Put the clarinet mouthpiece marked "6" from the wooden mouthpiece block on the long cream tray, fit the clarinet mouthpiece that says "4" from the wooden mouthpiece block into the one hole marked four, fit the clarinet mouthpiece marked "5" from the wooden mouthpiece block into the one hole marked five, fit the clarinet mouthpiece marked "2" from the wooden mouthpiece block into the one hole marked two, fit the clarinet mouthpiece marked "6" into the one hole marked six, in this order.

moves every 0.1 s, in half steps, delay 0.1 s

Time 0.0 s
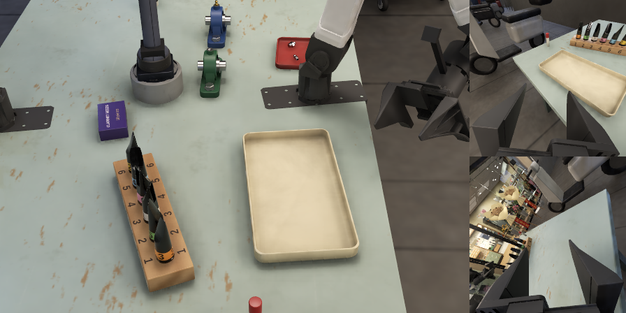C542 R376645410556526422429564470075 L559647424446539426429526566075

hold
L494500500499506496500
L485498499496514489496
L469498495491524478500
L454500494488536468496
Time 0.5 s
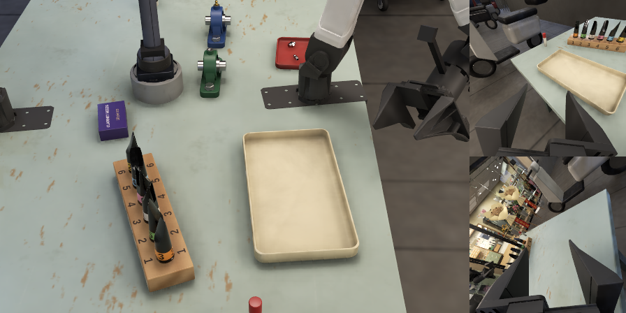C542 R376645410556526422429564470075 L557647424443540428435531569071

L443498493482548459500
L436496491478556452496
L429496490474558452500
L429496490472560452496
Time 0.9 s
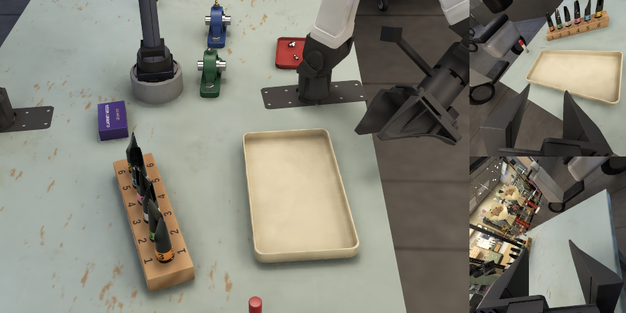C542 R376645410556526422429564470075 L545647422434550443472554580063

L430498491470560455500
L432496493469560456497
L430496493465560459500
L432496491464560459496
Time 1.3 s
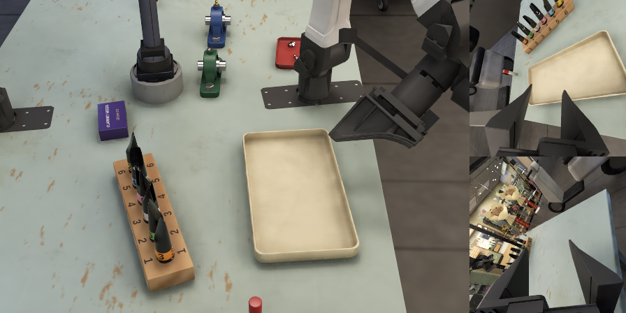C542 R376645410556526422429564470075 L529646420431561462529572564056

L429496490462560462500
L429494488461562464496
L429492488460562467500
L429494488458562468496
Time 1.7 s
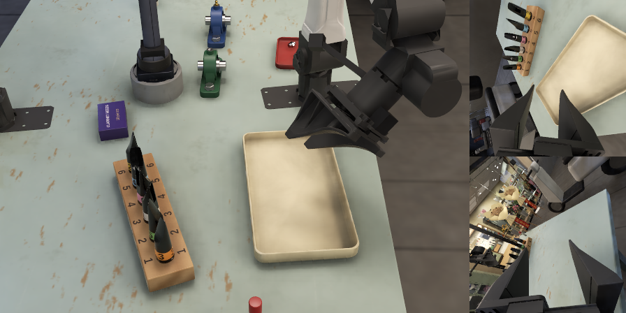C542 R376645410556526422429564470075 L517646418433569472562572530048

L429494488457560470500
L429492488455560473496
L428492486454560475500
L427494484455560477496
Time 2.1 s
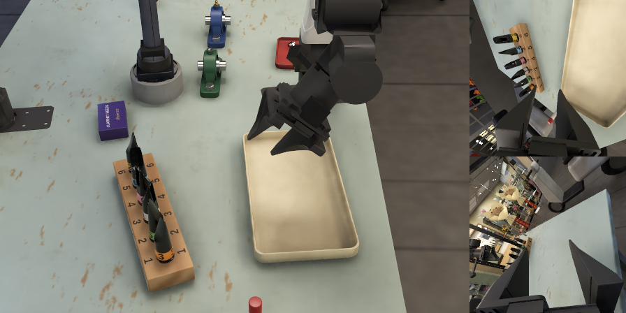C542 R376645410556526422429564470075 L501645415438575479578557474040

L425496484453562478500
L426496486451562480496
L429496488451560485500
L428494486451558486500
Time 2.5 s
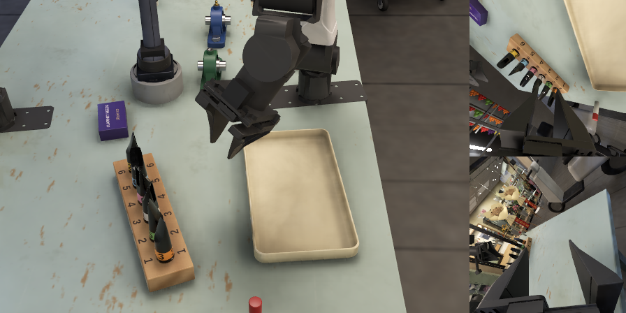C542 R376645410556526422429564470075 L486644412439577479563530428032

L434496486456552489500
L441496486461544490497
L455496490470534493500
L468496492480524496500
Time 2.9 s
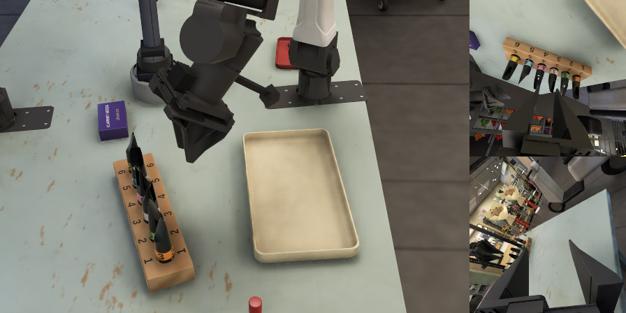C542 R376645410556526422429564470075 L475643410438575478538505408029

L481498494487514498500
L491498497
hold
hold
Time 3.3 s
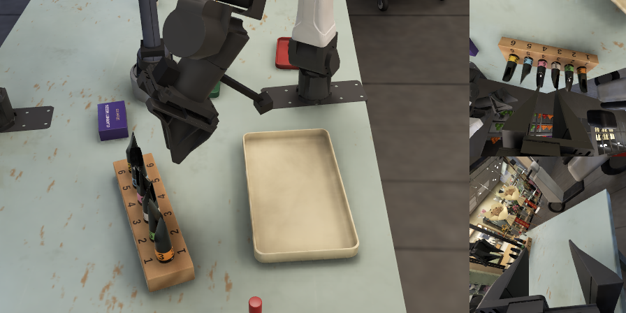C542 R376645410556526422429564470075 L472643410437575478533500406029

L497502499
L489512506503502501500
L478524511505500503500
L466540513506500504500
L458550512506500506500
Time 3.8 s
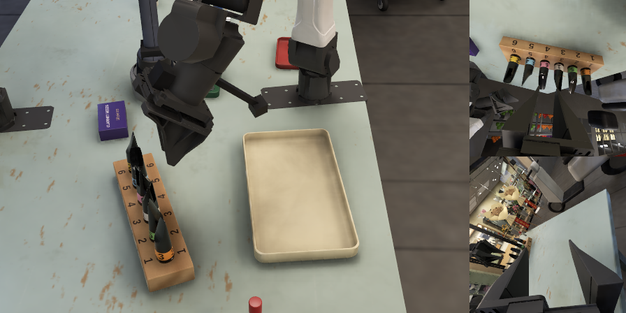C542 R376645410556526422429564470075 L469646411436574479533502405029

L457552504
L460548494
L467540490500498500500
L477534493
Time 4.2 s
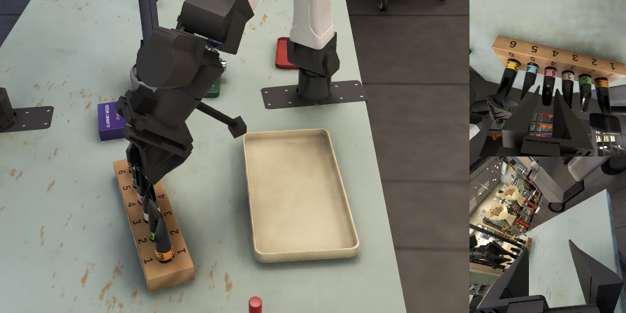C542 R376645410556526422429564470075 L461654410434573480533504406029

L486524496
L491516499502500499485
hold
L498506501
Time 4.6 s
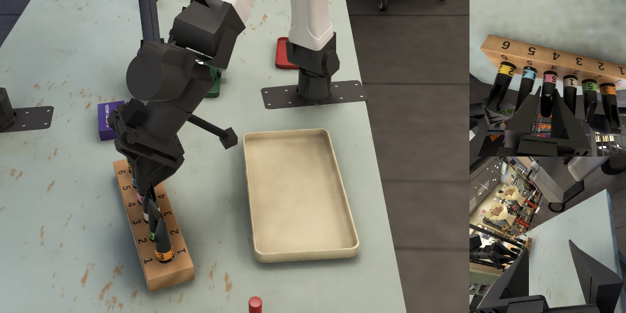C542 R376645410556526422429564470075 L459658409434572480533504406022

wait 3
L498506501499500498490
hold
hold
L500494500
L502480499500500500500
L500464500
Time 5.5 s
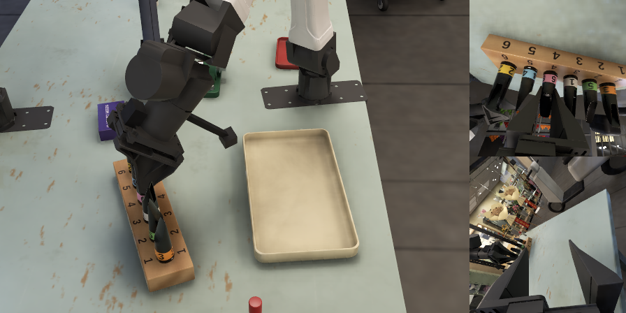C542 R376645410556526422429564470075 L459657409435573480534504406022

L499454503
L498462501
hold
hold
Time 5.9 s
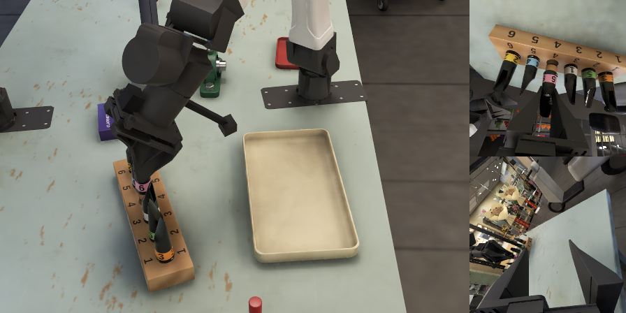C542 R376645410556526422429564470075 L459652410435573480533504406022

hold
L520486502498494501500
L542480505500484500500
L570478513500474500500
L590482519500464500500
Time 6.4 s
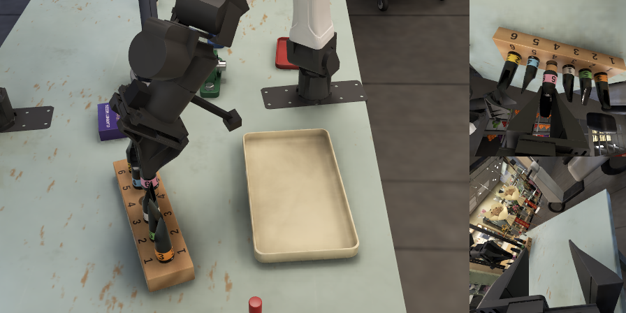C542 R376645410556526422429564470075 L464649410436573476540504408022

L606492522500460500500
L611500523501460502500
L612506522501458502500
L610508521498458501500
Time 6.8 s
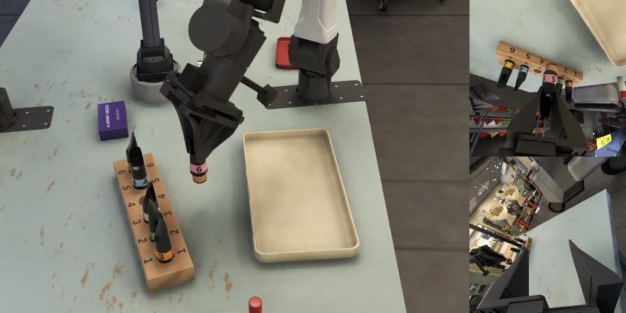C542 R376645410556526422429564470075 L486648415445573460563505422022

L609512523498458501500
L609518523500460500500
L600526524500464500500
L588530519498468501500
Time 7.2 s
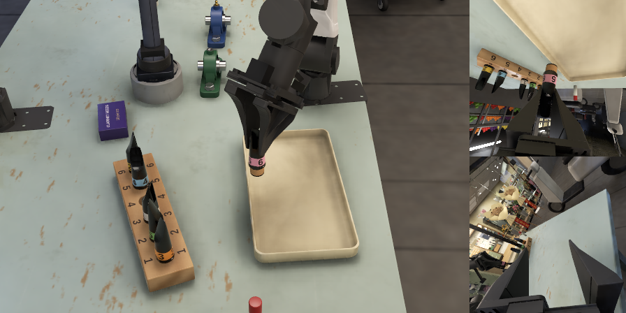C542 R376645410556526422429564470075 L505650419457573447580504441022

L568528516498474501500
L549520509498482501500
L524514503501490502500
L509510501
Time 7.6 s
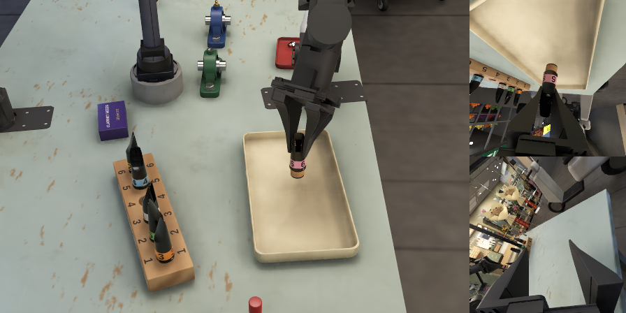C542 R376645410556526422429564470075 L520656422468573440590504456022

L502506499
hold
hold
hold
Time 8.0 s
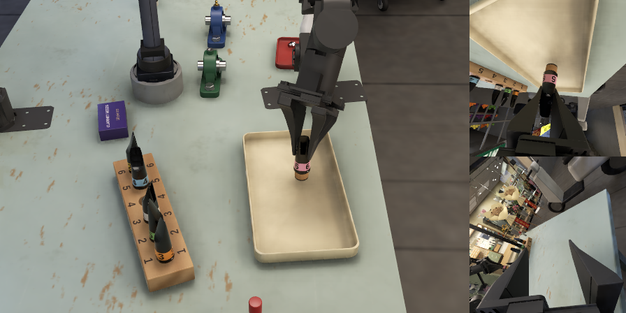C542 R376645410556526422429564470075 L521657423468573440591505458022

L501504496503500501500
L500510494
L500512494503500501500
L501510496
L499510496
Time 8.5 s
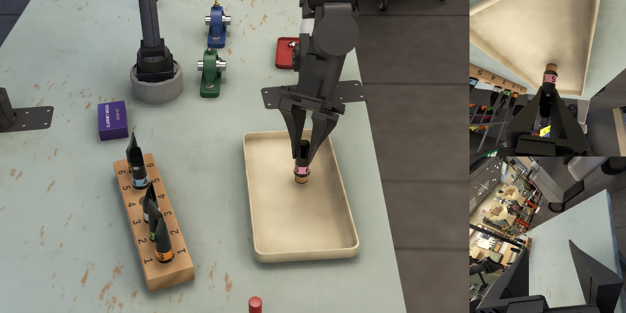C542 R376645410556526422429564470075 L521659422468575442591506458022

L499510498
L501506497
L499504498
hold
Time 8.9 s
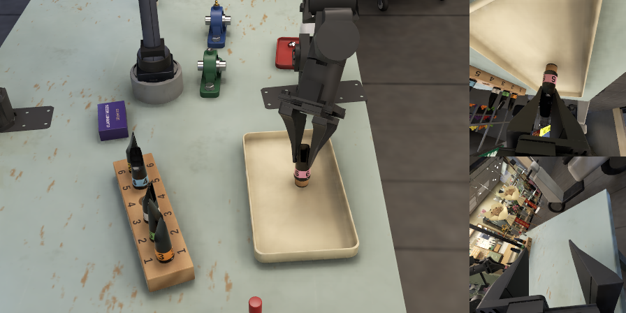C542 R376645410556526422429564470075 L521661422468574441591506458022

hold
L499504503502502499524
hold
hold
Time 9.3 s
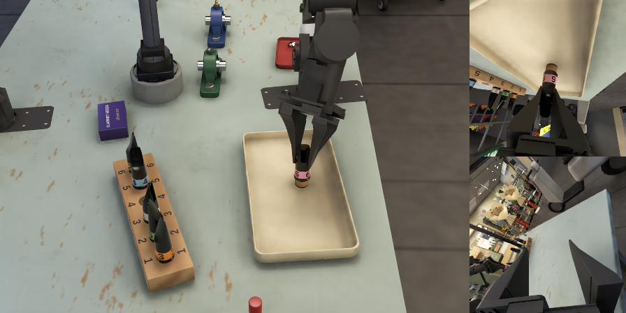C542 R376645410556526422429564470075 L521661422468574442590506458040

hold
L500498500
L501480497498500501500
L501454497496500501500
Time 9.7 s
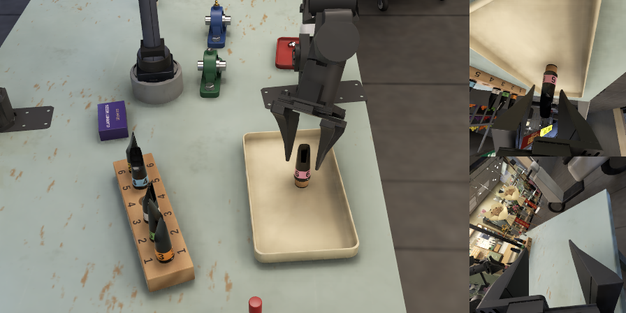C542 R376645410556526422429564470075 L521661422468575442591506458045

L497426499496502499500
L490408501497506499497
L472412503500512500500
L449430504501520502500
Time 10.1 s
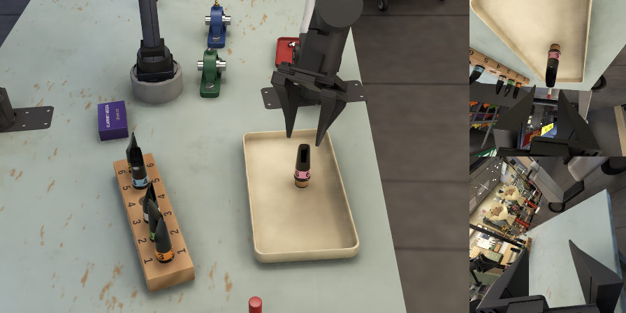C542 R376645410556526422429564470075 L519644421466573441589505455042

L426448505502530499500
L412456501500536500495
L403468500498540501500
L401480499498542501497
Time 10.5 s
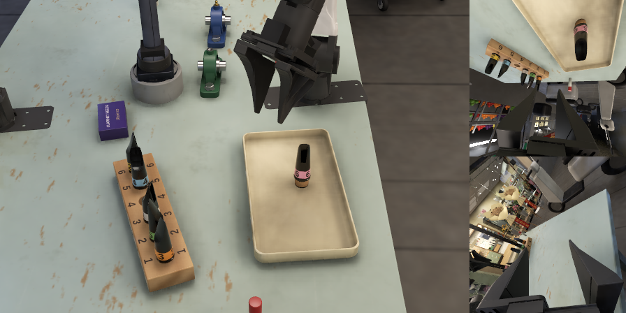C542 R376645410556526422429564470075 L505636422455573449578506438038

L399494499497542499500
L398504498497542499497
L399518499498542501500
L403528498498540501500
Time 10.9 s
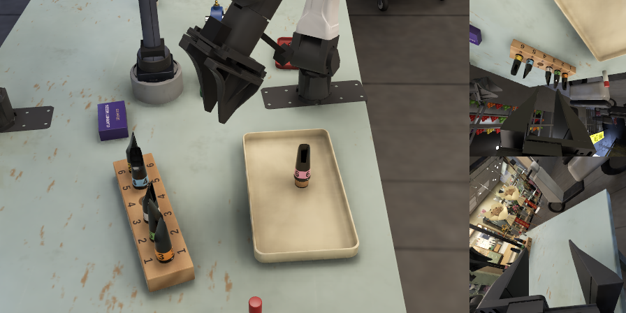C542 R376645410556526422429564470075 L482636421441573465555504416032

L413536499498536501500
L426536499498530501497
L445530499498522501500
L462522500498516501500
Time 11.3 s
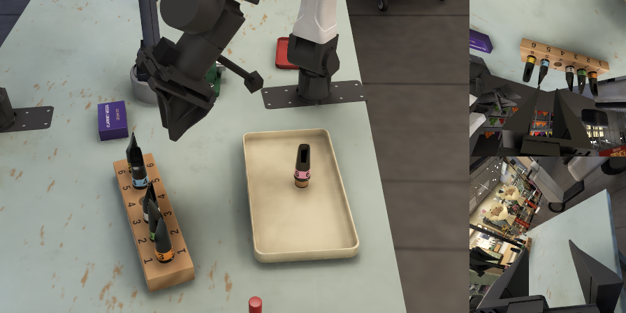C542 R376645410556526422429564470075 L468643421435572477536503407029

L479510501
hold
hold
hold
L486514496
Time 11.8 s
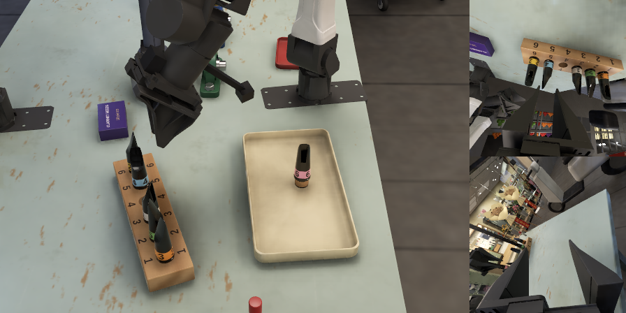C542 R376645410556526422429564470075 L466645421434572479534503406029

L477528493500502500500
L465546490502500499500
L461554490
L463552491502500499500
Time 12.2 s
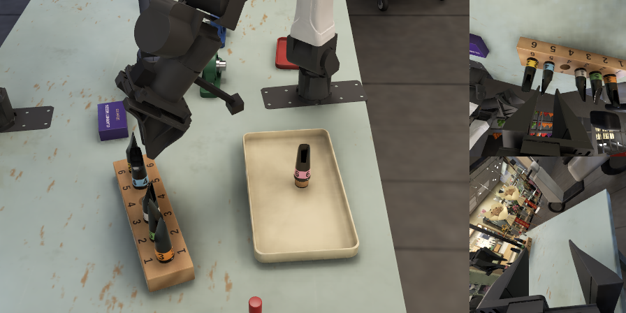C542 R376645410556526422429564470075 L459652419434572479533504406029

L471540495
L482526495
L489516499502500499485
hold
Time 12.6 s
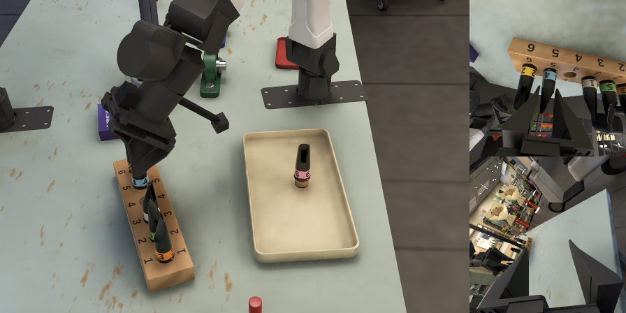C542 R376645410556526422429564470075 L455657418434572480533504406026

L498508501
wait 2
L497492499500500500490
L497476499498500501500
L496462501
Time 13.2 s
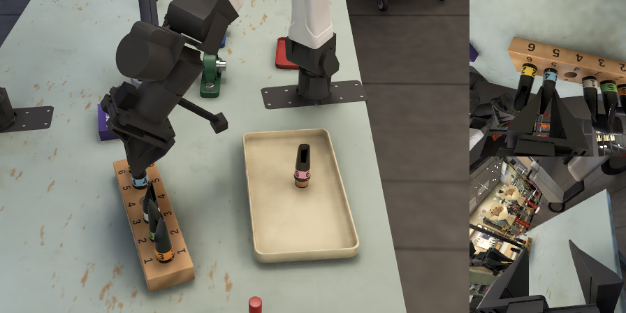C542 R376645410556526422429564470075 L455656418434572480533504406020

L496454501499500503500
L496460499
hold
hold
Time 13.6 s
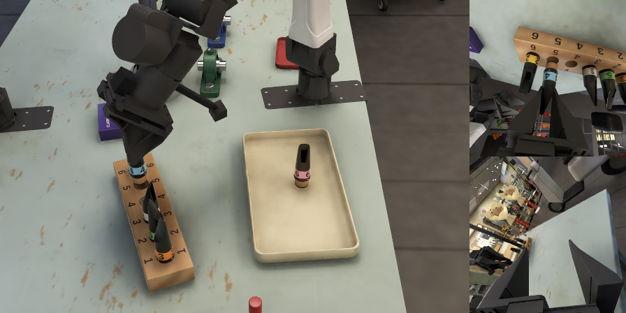C542 R376645410556526422429564470075 L455650418434572480533504406020

hold
L501486491
L506482481500500500500
L510486465
L516496453
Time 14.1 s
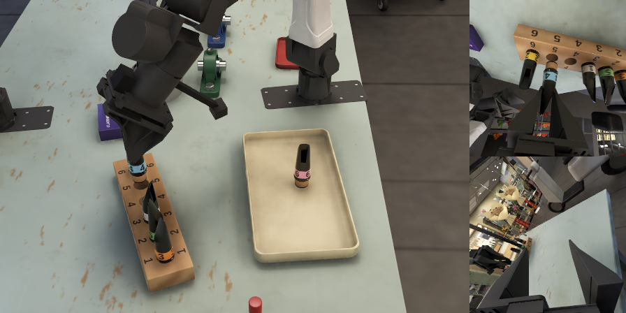C542 R376645410556526422429564470075 L456648416434572480533504406020

L514510460
L508518472498500501500
L502516487
L500510494
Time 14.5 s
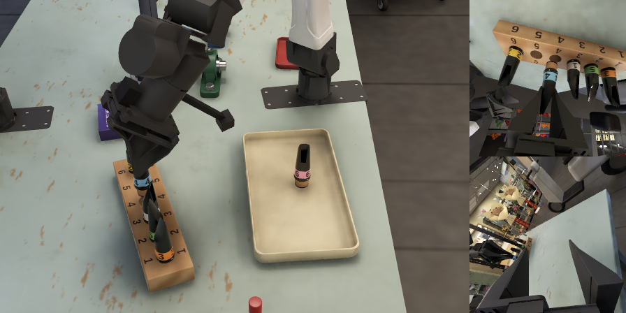C542 R376645410556526422429564470075 L458650409434572480533504406020

hold
hold
hold
L501504497
L503504497499500503500
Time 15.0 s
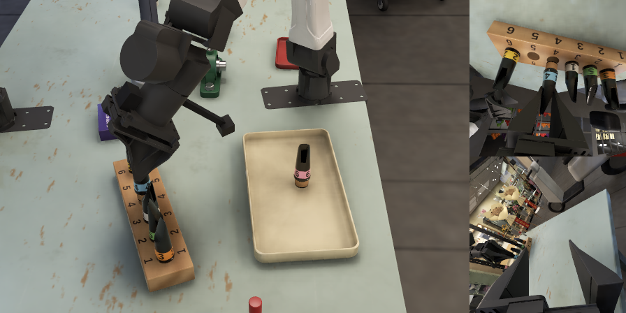C542 R376645410556526422429564470075 L458651409434572479533503406020

L504514499
L502522499500500500500
L501522497501500497500
L503522495
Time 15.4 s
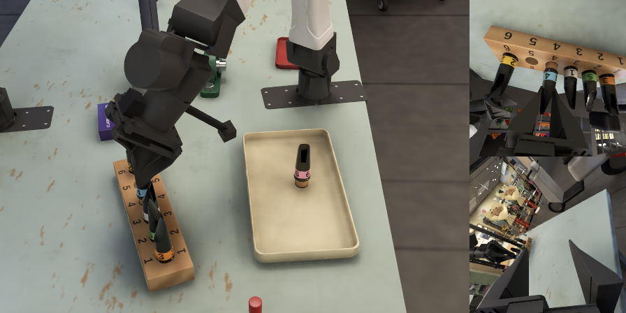C542 R376645410556526422429564470075 L459654409434572479533503406020

L496522499501502497500
L492520502
L496514501
hold
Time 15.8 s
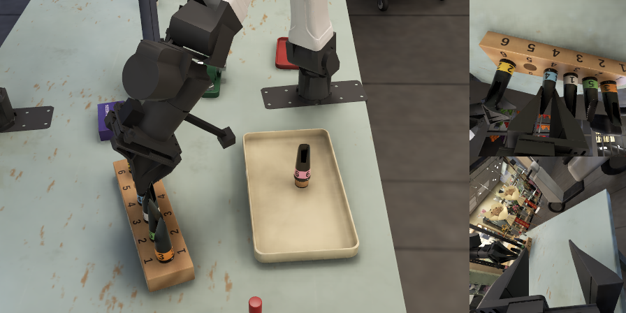C542 R376645410556526422429564470075 L458657409434573480533504406020

hold
L498508501500502500510
L496508501500502500509
hold
hold
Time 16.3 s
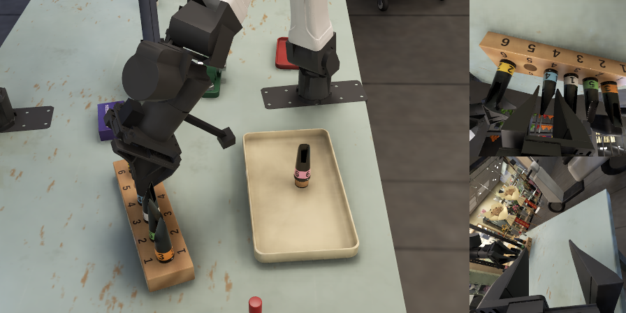C542 R376645410556526422429564470075 L458658409434573481532504405029

L508494499
L520476502498498501500
L533456506
L548440505
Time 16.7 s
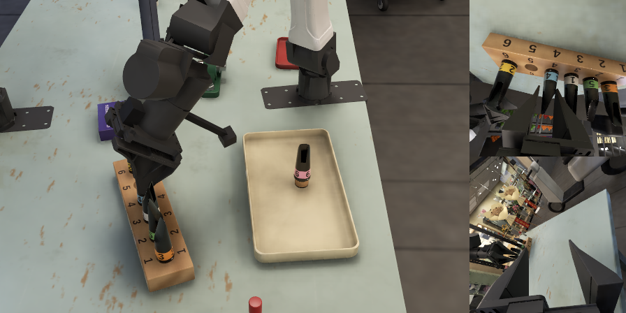C542 R376645410556526422429564470075 L460655410434573480533504406029

L552446491
L546464468
L541482445499500503500
L536490431
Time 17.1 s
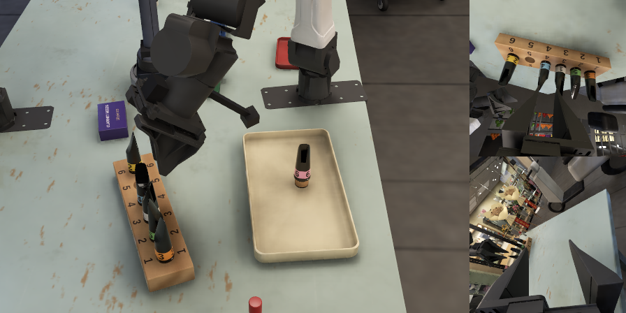C542 R376645410556526422429564470075 L470647406434573480533504406029

L527496434499500503500
L519500449498500501500
L513502470
hold
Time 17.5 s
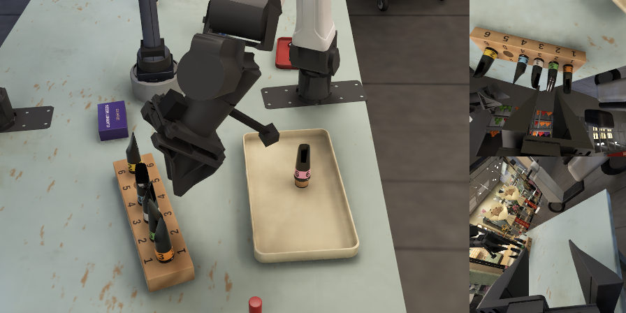C542 R376645410556526422429564470075 L475646395434572478534503406029

hold
hold
L487514498
L473528496
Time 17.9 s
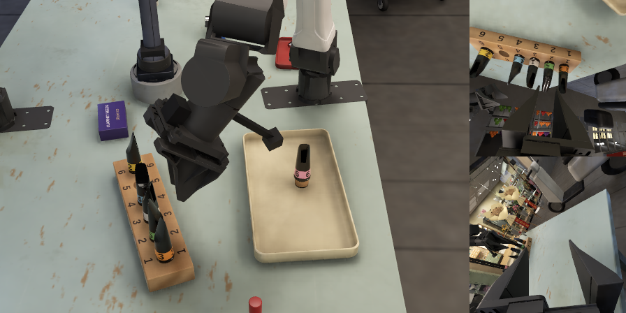C542 R376645410556526422429564470075 L474646394434572479533503406029

L463544491
L459552490502502499500
L461548492
L471538495
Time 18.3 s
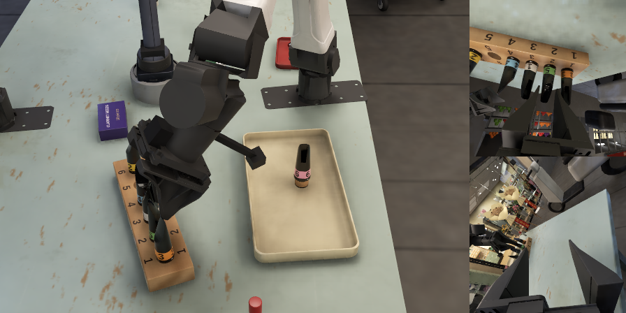C542 R376645410556526422429564470075 L468654392433572479533503406029

L482524497
L491514497502500499485
L496510499
L496508499
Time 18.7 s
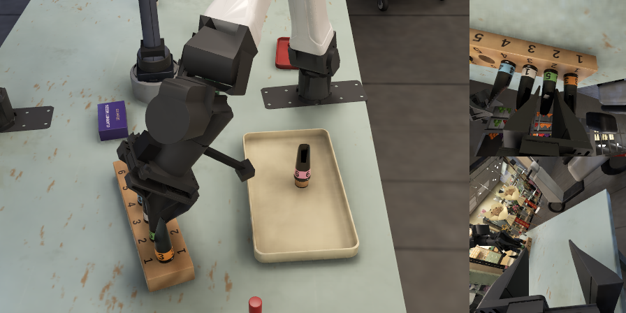C542 R376645410556526422429564470075 L465657391433572479533503406021

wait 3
L496508501500500500490
hold
hold
L498492501
L498474501498500501500
L498460501
